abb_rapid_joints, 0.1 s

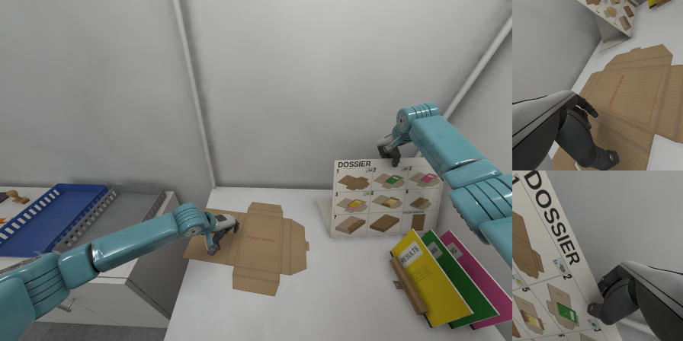R joints 76 31 -42 38 32 -71 -18, 645 -484 1102, -16 -46 -87, 97 9 -22, 1, tips 13 35 123, 21 50 124, 2 53 125. L joints 46 35 -70 97 39 -53 24, 461 106 903, -4 3 -100, -79 61 5, 47, tips 15 -5 123, 15 -89 124, 6 -43 74. Torso joints 431. Base. Camera 119 1 1498, 77 1 -64, 1 -100 0
T_ROB_R: MoveAbsJ [75.6,30.9,-41.6,37.7,31.6,-71.0,-18.5], vmax, fine, tool0;
T_ROB_R: g_MoveTo 1.3;
T_ROB_R: Set_thumb [12.7,35.2,123.1];
T_ROB_R: Set_index [21.3,50.4,124.2];
T_ROB_R: Set_middle [2.5,52.6,124.7];
T_ROB_L: MoveAbsJ [45.9,35.2,-70.0,96.5,39.1,-52.8,24.0], vmax, fine, tool0;
T_ROB_L: g_MoveTo 46.7;
T_ROB_L: Set_thumb [15.3,-4.6,123.4];
T_ROB_L: Set_index [15.2,-89.1,123.9];
T_ROB_L: Set_middle [5.8,-43.4,74.4];
Set_torso [430.9];
Set_base [0.0,0.0,0.0];

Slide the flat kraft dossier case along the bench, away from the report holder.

T_ROB_R: MoveAbsJ [75.5,31.0,-41.5,37.8,31.7,-71.0,-18.5], vmax, fine, tool0;
T_ROB_R: g_MoveTo 4.6;
T_ROB_R: Set_thumb [12.7,33.2,123.1];
T_ROB_R: Set_index [20.0,51.7,123.4];
T_ROB_R: Set_middle [1.5,54.6,124.7];
T_ROB_L: MoveAbsJ [48.3,27.5,-71.3,87.2,41.3,-50.5,18.7], vmax, fine, tool0;
T_ROB_L: g_MoveTo 46.8;
T_ROB_L: Set_thumb [15.4,-4.4,123.4];
T_ROB_L: Set_index [15.3,-88.8,124.3];
T_ROB_L: Set_middle [6.3,-43.3,74.6];
Set_base [-0.1,0.1,0.0];
